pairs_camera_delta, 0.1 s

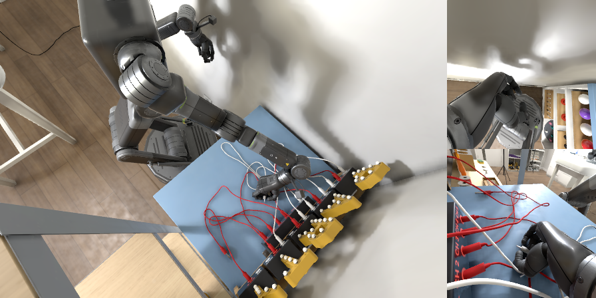R 172 213 932, -3 71 70, -100 -3 -1, 9, tips 20 30 106, 17 65 108, 7 44 74, -10 40 66, -21 39 59. L -62 -404 1038, 19 84 51, -31 55 -78, 8, tips 18 -31 106, 18 -63 108, 7 -44 74, -10 -41 66, -21 -39 60. Base. Camera 940, 3 -35 -94

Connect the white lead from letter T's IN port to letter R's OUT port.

R: position x=+0 y=-2 z=+4 rotation rx=+0.1 ry=-0.7 rz=-0.4 grip=+1 thumb thumb_x=-5 thumb_y=-1 thumb_z=+0 index index_x=+0 index_y=+0 index_z=+0 middle middle_x=-1 middle_y=+0 middle_z=+1 ring ring_x=+0 ring_y=+1 ring_z=+1 little little_x=+0 little_y=+0 little_z=+0 | L: position x=+0 y=+0 z=+0 grip=+1 thumb thumb_x=+1 thumb_y=+0 thumb_z=+0 index index_x=+0 index_y=-1 index_z=+0 middle middle_x=+0 middle_y=+1 middle_z=+0 ring ring_x=+0 ring_y=+0 ring_z=-1 little little_x=+0 little_y=+0 little_z=+0 | base forward=+0 left=+0 turn_left=+0.0
